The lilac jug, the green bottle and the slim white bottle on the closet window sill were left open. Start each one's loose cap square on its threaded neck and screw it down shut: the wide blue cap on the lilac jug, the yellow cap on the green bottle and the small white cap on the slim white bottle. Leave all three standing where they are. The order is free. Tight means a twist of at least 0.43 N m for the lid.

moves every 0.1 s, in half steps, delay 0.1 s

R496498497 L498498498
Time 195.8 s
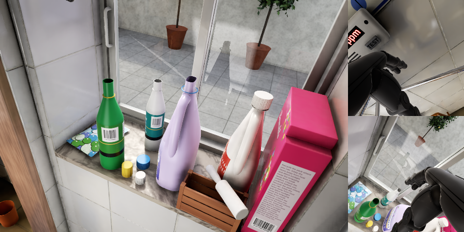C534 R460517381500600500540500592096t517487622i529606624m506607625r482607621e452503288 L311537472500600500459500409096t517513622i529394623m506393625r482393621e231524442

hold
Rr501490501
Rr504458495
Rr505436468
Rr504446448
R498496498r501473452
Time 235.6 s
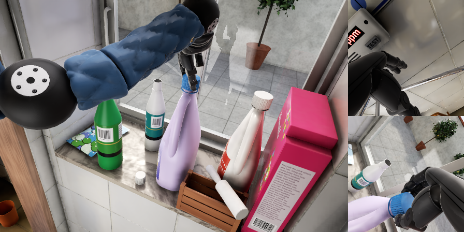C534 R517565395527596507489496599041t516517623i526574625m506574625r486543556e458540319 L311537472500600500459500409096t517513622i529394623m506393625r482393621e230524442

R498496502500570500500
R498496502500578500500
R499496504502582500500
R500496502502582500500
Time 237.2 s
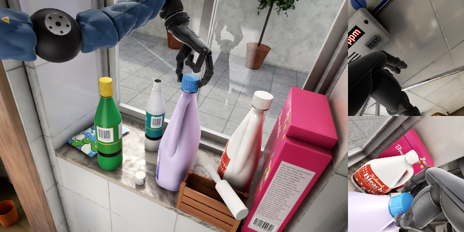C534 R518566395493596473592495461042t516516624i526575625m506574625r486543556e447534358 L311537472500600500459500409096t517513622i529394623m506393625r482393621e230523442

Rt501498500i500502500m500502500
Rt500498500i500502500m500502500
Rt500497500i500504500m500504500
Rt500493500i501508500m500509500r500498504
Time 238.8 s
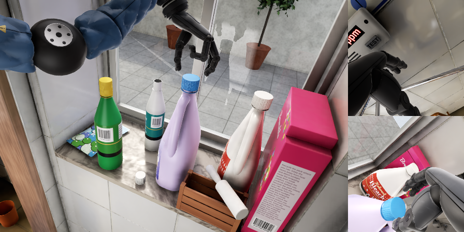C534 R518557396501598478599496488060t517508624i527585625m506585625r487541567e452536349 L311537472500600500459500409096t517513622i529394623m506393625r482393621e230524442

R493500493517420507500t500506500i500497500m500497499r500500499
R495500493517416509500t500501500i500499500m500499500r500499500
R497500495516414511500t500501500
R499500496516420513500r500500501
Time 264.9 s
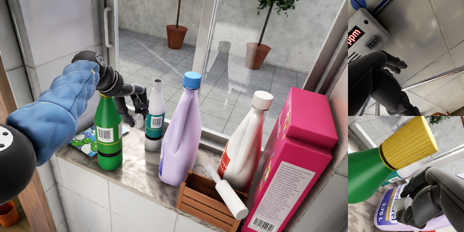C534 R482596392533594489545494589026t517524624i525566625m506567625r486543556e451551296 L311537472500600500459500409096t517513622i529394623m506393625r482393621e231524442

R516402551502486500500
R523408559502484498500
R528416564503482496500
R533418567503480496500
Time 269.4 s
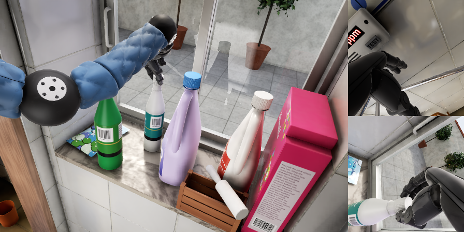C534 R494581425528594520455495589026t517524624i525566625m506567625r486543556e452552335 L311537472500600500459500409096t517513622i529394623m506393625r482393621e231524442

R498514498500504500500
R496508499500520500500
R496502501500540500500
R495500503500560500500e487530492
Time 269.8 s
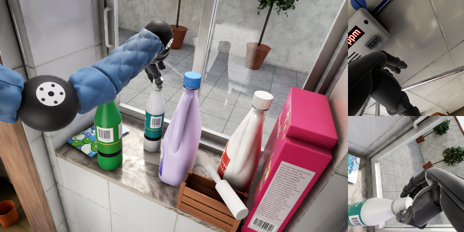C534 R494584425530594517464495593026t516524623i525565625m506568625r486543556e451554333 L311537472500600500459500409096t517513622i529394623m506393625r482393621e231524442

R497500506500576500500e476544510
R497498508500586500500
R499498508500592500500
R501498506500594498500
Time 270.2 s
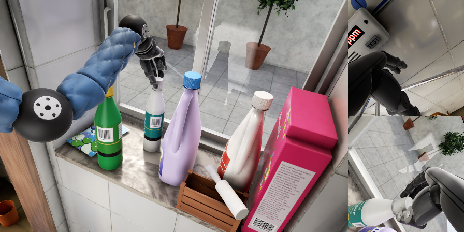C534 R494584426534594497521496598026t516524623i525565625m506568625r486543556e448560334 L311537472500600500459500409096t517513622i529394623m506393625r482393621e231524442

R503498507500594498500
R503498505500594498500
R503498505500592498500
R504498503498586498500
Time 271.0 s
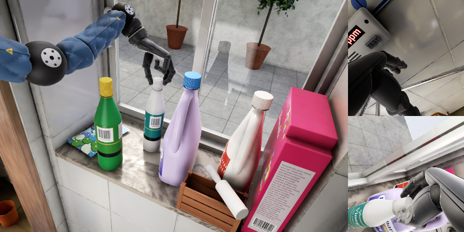C534 R495584427507594467600495509026t516524623i525565625m506568625r486543556e434552368 L311537472500600500459500409096t517513622i529394623m506393625r482393621e231524442

R499496496500522500500t500502500i500499500m500499500
Rt500499500i500501500m500501500
R499498496t500499500i500502500m500502500
Rt500498500i500502500m500502500
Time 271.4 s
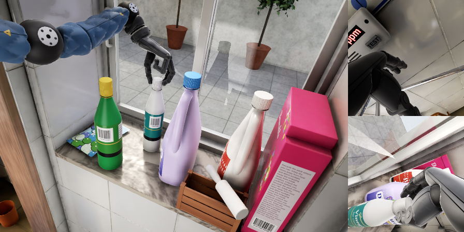C534 R495584427502594466600496494028t516522624i525566625m506569625r486543556e430544376 L311537472500600500459500409096t517513622i529394623m506393625r482393621e230524442

Rt500498500i500503500m500503500
Rt500494500i501508500m500506500r500499503
Rt501493500i501510500m500508500r500498506
Rt501495500r500497507
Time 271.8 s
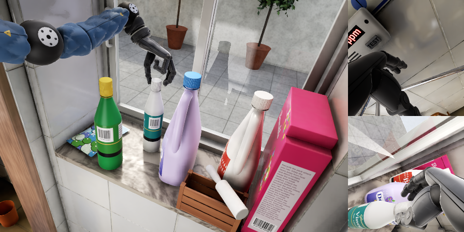C534 R495584427502594466600495495037t516519624i526572625m506573625r487542558e430544376 L311537472500600500459500409096t517513622i529394623m506393625r482393621e230524442

Rr500499506
Rr500500505
hold
R499492496
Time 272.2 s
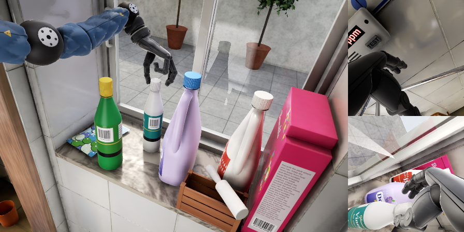C534 R495584427502594466600495495046t517515624i526578625m506578625r487540565e430544375 L311537472500600500459500409096t517513622i529394623m506393625r482393621e230524442

R497482495
R497472495500496500500
R495466493504482501500t500501500
R493466493508468501500
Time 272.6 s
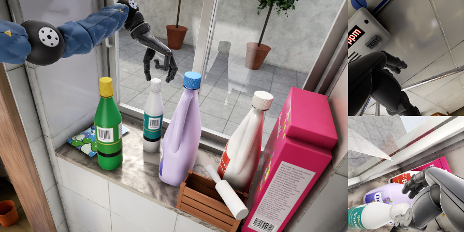C534 R495580427504594466600495498047t517515624i526578625m506578625r487540566e431544375 L311537472500600500459500409096t517513622i529394623m506393625r482393621e230524442

R495472491510458502500
R495484491511442506500
R495494491513428508500t500501500i500499500m500499500
R497496491516414511500t500503500i500498500m500498499
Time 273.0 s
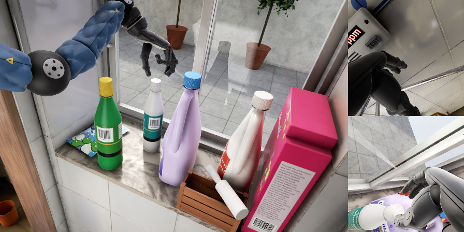C534 R494576426512596477594497535046t517516624i526578625m506578625r487540566e438555362 L311537472500600500459500409096t517513622i529394623m506393625r482393621e230524442

R497498491515402517500t500508499i500496500m500496499r500500498
R499500492513400518500t500501500i500499500m500499500r500500501
R501500492511402520500r500500501
R503500494507412519500
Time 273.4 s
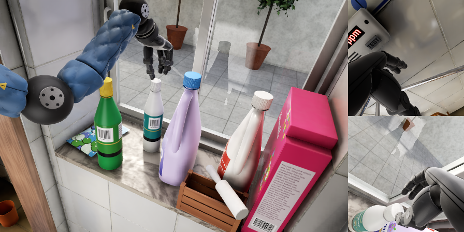C534 R494577426511599495548500588039t517520623i526575625m506576624r487540566e444560346 L311537472500600500459500409096t517513622i529394623m506393625r482393621e230524442

R502498498503428517500t500498500i500501500
R498498500502452513500
R496496497501478506500
R496496497
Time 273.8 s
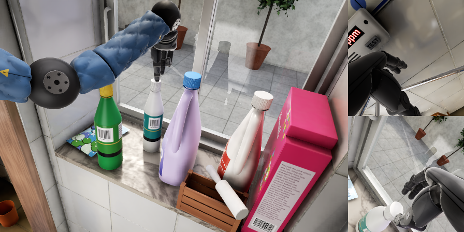C534 R495577426501600500503500600042t517517624i526576625m506576625r487540567e448552347 L311537472500600500459500409096t517513622i529394623m506393625r482393621e231524442

R496498497500500500500
hold
R495500493
R490502486
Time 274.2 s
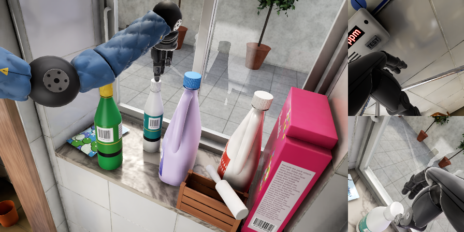C534 R494577425500600500502500600043t517517624i526576625m506576625r487540567e448551348 L311537472500600500459500409096t517513622i529394623m506393625r482393621e230524442

R489506484
R490512486
R493518493
R496524497
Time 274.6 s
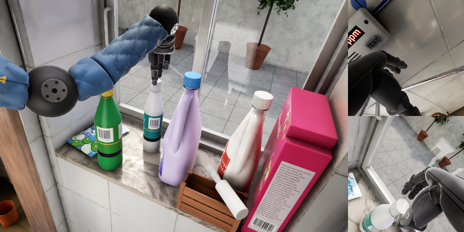C534 R493580423501600500502500600043t517517624i526576625m506576625r487540567e448555345 L311537472500600500459500409096t517513622i529394623m506393625r482393621e230524442

R498522498
R498514498
R496506497t500505500i500495500m500495500
hold
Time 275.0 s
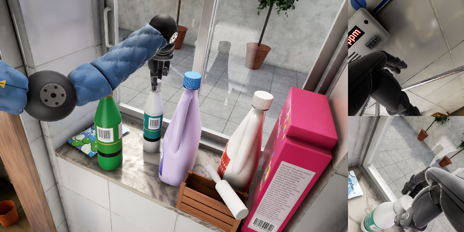C534 R493584423500600500502500600043t517517624i526576625m506576625r487540567e447557344 L311537472500600500459500409096t517513622i529394623m506393625r482393621e231524442

Rt500505500i500495500m500495500
Rt500504500i499495500m500494500
Rt500504500i500495500m500495500
Rt500504500i499495500m500499500
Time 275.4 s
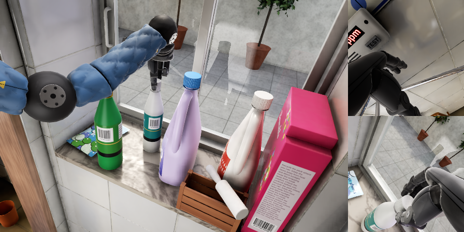C534 R493584423500600500502500600031t517523624i526570625m506570625r487540567e447557344 L311537472500600500459500409096t517513622i529394623m506393625r482393621e231524442

Rt500499500i499494500
Rt500501500i500499500m500498499
Rt501505499i500497499m500495498r500500499
Rt501511497i500497498m500494498r500500497
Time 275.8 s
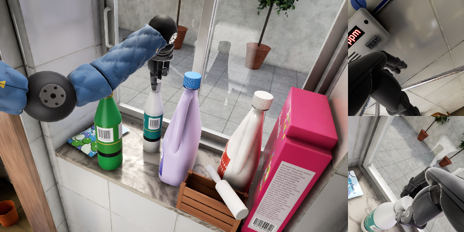C534 R493584423500600500502500600029t517523624i525566625m506569625r487540567e447557344 L311537472500600500459500409096t517513622i529394623m506393625r482393621e230524442

R498498498500508500500t501511498i500496499
R498498498500526500500i500496499m500495499r500500497
R498496498500546500500i500495499r500500497
R496498497500566500500m500494499r500500497
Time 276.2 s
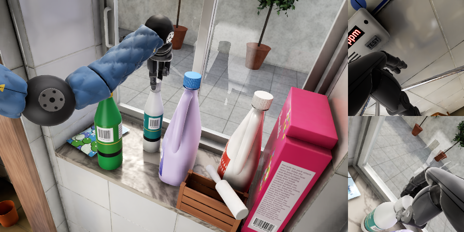C534 R493584423500600500516500599026t517525623i525567625m506569625r487541564e446559343 L311537472500600500459500409096t517513622i529394623m506393625r482393621e230524442

R498498500500580500500t501511498i500494499m500493498r500500497
R498498502500584500500t501512497i499493498r500500497
R498498502500584500500t501513497m500493498
R498498500500584500500r500501497
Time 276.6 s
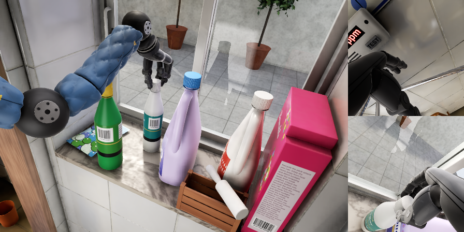C534 R493584423500600499568501573026t517525624i525566625m506568625r487541560e443565341 L311537472500600500459500409096t517513622i529394623m506393625r482393621e230524442

R500498500500584500500
R500498498500586500500
R498498498500578498500r500501499
R498498498498560498500
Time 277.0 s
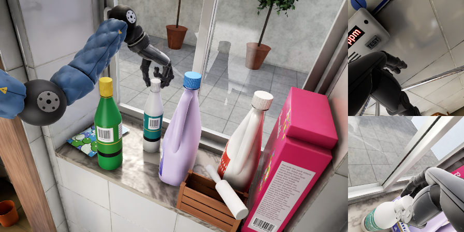C534 R493585424500600500598500518026t517525623i525566624m506568625r487542557e438566351 L311537472500600500459500409096t517513622i529394623m506393625r482393621e231524442

R498496498498538500500t501507499i500497500m500496499
R498496498500518500500t500501500i500499500m500499500r500499500
Rt500499500i500501500m500501500
R499498496t500499500i500501500m500502500
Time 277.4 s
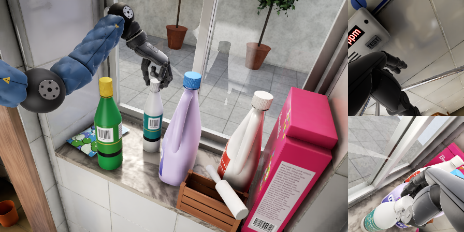C534 R493584424500600500600500494027t517524624i525567625m506569625r487542557e435563358 L311537472500600500459500409096t517513622i529394623m506393625r482393621e230524442

Rt500498500i500502500m500502500
Rt500497500i500503500m500503500
Rt500493500i501510500m500507500r500500503
Rt500493500i501512500m500507500r500499505
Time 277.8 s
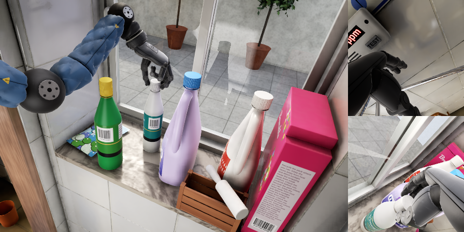C534 R493585424500600500600500494033t516521624i526570625m506572625r487541557e435563358 L311537472500600500459500409096t517513622i529394623m506393625r482393621e230524442

Ri501508500r500498506
Ri500502500r500499506
Rr500500505
hold
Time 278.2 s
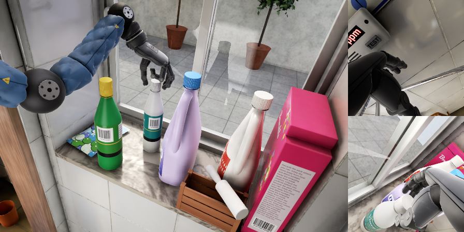C534 R493585424500600500600500494046t516516624i526579625m506578625r487540564e435563358 L311537472500600500459500409096t517513622i529394623m506393625r482393621e230524442

R498490498
R498478498
R498466498500490500500
R498456498500470500500
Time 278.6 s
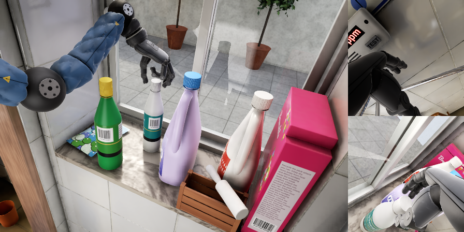C534 R493582424500600500600500495046t516515624i526578625m506578625r487540566e435563358 L311537472500600500459500409096t517513622i529394623m506393625r482393621e230524442

R498460498500446500500
R497478495500422502500
R497494495502406502500t501503500i500499500m500498499e531504438
R499500496502400500500t501507499i500497499m500496498r500500499
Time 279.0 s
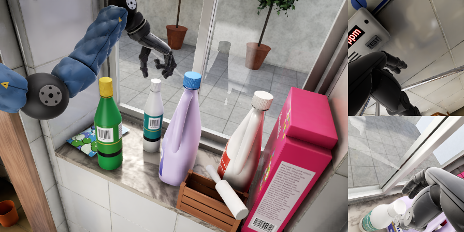C534 R493576424500600499591501541046t516515624i526578625m506578625r487540566e440563352 L311537472500600500459500409096t517513622i529394623m506393625r482393621e230524442

R499500494502400500500t500502500i500499500m500498500r500500501
R497502495502400500500
R498500498502410500500r500500501
R498500498502430500500m500501500
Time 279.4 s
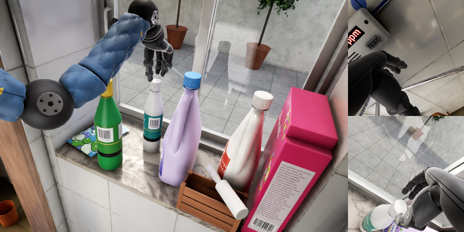C534 R493577423501600499539500592042t517518624i526577625m506576625r487540567e446560342 L311537472500600500459500409096t517513622i529394623m506393625r482393621e230524442

R498500498502454500500t500499500
R497498495500478500500
hold
hold
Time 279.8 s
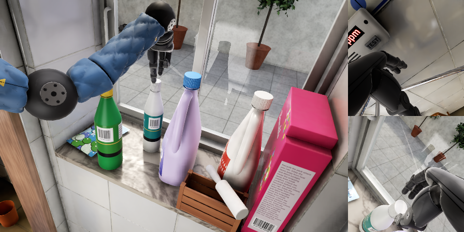C534 R493577423500600500511500599043t517517624i526577625m506577625r487540567e447556343 L311537472500600500459500409096t517513622i529394623m506393625r482393621e230524442

hold
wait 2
R496500499
hold
hold
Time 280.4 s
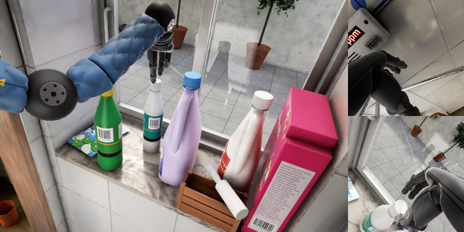C534 R492577423500600500511500599043t517517624i526577625m506577625r487540567e447556343 L311537472500600500459500409096t517513622i529394623m506393625r482393621e230524442

R498496498
hold
R498498498
R498508498
R498520498
R498526498
R499524496
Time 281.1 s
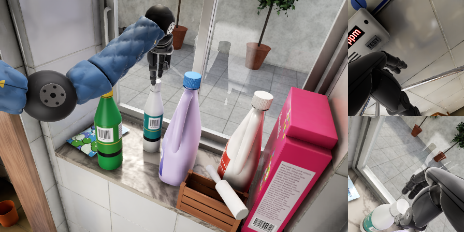C534 R493580423500600500511500599043t517517624i526577625m506577625r487540567e447557343 L311537472500600500459500409096t517513622i529394623m506393625r482393621e230524442

R499516496
R498508498t500503500i500497500m500497500
Rt500505500i499494500m500495500
Rt500505500m500495500
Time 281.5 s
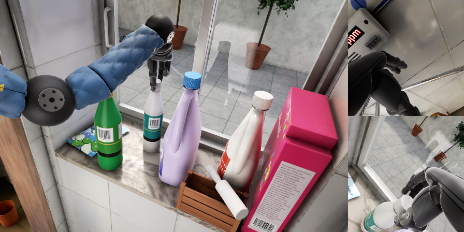C534 R493584423500600500511500599043t517517624i526577625m506576625r487540567e446559342 L311537472500600500459500409096t517513622i529394623m506393625r482393621e230524442

Rt500505500i499494500m500495500
Rt500504500i499494500m500495500
Rt500504500i499494500m500495500
Rt500505500i499494500m500500499
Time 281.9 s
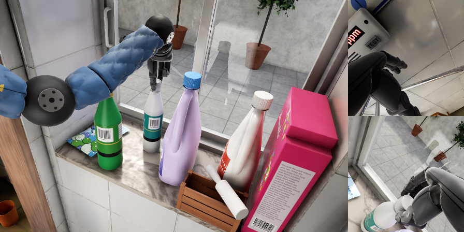C534 R493584423500600500511500599030t517523624i526569625m506570625r487540567e446559342 L311537472500600500459500409096t517513622i529394623m506393625r482393621e230524442

Rt501506499i500496499m500497499r500500499
Rt502522493i499489496m500490496r500500497
R498498498t503530489i499485494m500485494
R498498498500502500500i499485495r500500497
